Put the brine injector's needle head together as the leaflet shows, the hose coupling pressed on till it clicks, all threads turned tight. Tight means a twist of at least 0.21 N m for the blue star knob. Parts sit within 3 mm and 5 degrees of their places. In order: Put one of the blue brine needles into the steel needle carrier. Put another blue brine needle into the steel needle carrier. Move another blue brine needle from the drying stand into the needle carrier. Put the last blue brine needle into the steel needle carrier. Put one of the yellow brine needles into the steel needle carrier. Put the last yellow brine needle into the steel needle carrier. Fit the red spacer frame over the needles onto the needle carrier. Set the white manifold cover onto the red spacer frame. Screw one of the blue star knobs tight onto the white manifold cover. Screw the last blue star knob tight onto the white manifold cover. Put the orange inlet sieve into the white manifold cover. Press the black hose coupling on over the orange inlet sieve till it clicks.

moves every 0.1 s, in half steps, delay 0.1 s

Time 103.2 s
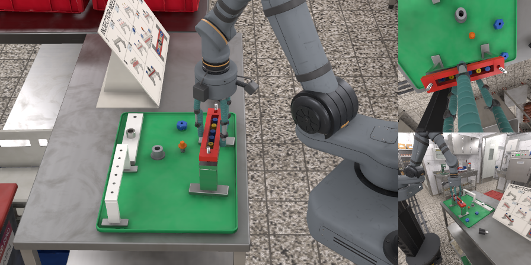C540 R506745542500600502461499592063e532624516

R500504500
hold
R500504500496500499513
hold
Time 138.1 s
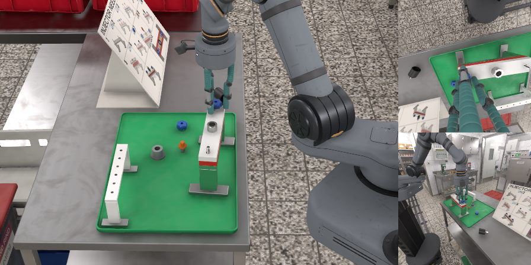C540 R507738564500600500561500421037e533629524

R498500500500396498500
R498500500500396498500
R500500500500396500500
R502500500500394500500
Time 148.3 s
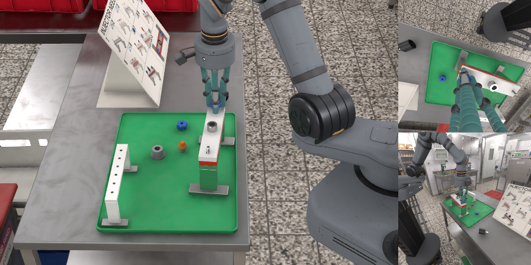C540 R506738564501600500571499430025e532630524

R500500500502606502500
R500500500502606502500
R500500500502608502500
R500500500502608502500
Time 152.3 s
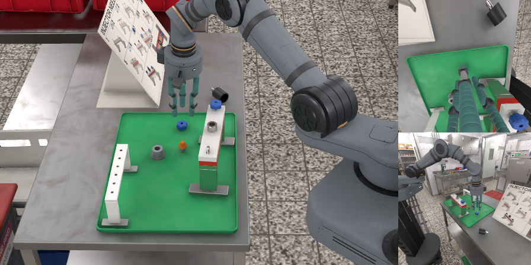C540 R484758583499600502583500556039e518655542

hold
hold
hold
hold
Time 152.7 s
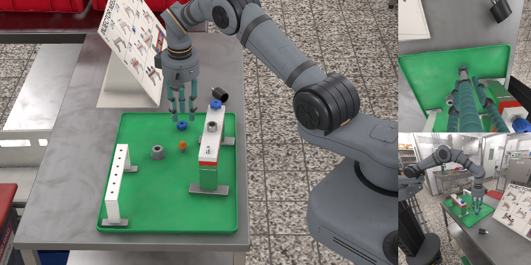C540 R483759582500600500583500556039e518657543

hold
R498506502500490500500
R497512504500478498500
R495524503500468498500
R493534503500464500500
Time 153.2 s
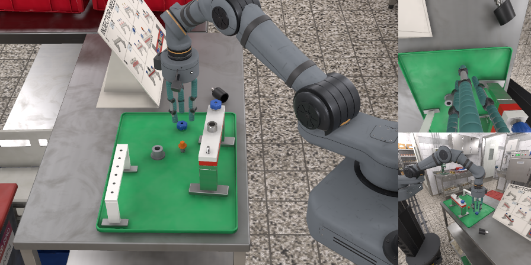C540 R483761583501600500576499565039e517660544

R496538501500476500500
R498536502500492500479
R500522500
hold
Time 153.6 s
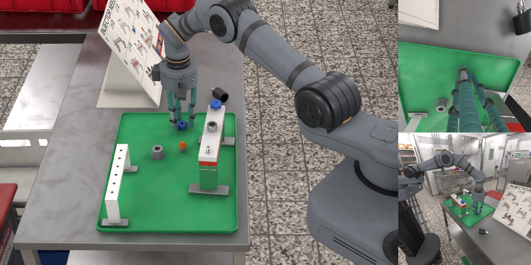C540 R482769583501600500566500575035e516665545

hold
hold
hold
hold
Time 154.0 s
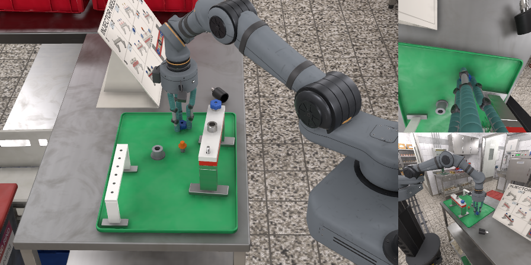C540 R482769583501600500566500575025e516665545

R500500500500500500490
hold
hold
hold
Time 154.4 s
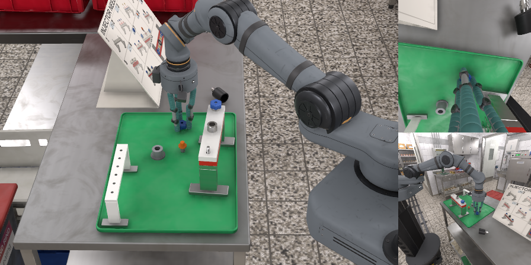C540 R482769583501600500567500575025e516665545

hold
R500464498500498500500
R501426494500494500500
R505402481500484500500
R512402464500470500500
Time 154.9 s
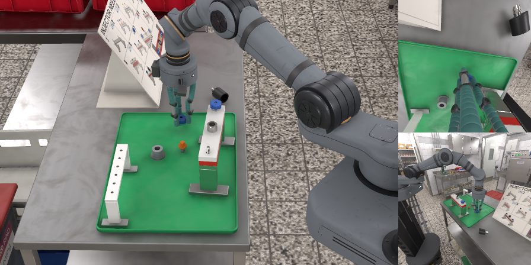C540 R482759582500600500564500577025e518655542

R516408442500452498500
R521420424498436498500
R523438411499424496500
R527452401499416496500
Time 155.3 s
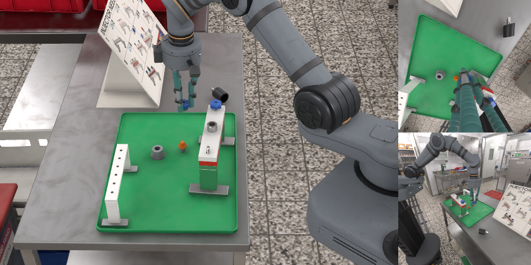C540 R486740569499600501530499595025e524635530

R528464397498410498500e525438427
R528470393498408498500e529446428
R531474392499406496500e532452430
R530476394499406496500
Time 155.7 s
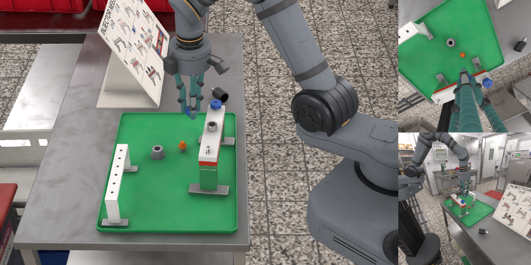C540 R492732547499600501465498594025e531622514

R530480394498406498500
R528488397498410498500
R522502419498430498500
R513512445498454498500
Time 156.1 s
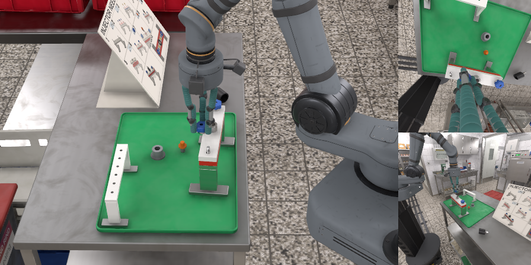C540 R499729526499600501414499552025e539616501

R506512475498476498500
hold
hold
hold
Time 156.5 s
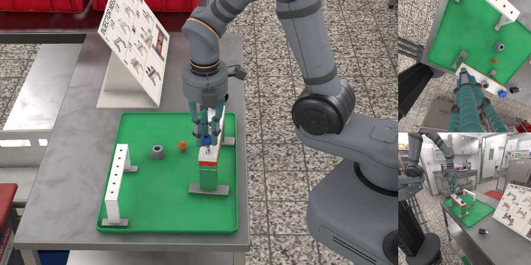C540 R500730521500600501407500538025e539616501

R504506501
R506514503
R506520503
R504520501
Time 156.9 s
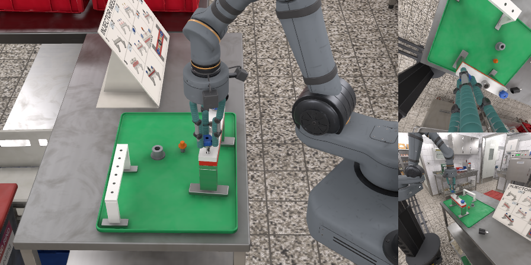C540 R501732521500600501408500538025e538617502

R500512500
hold
hold
R500502500
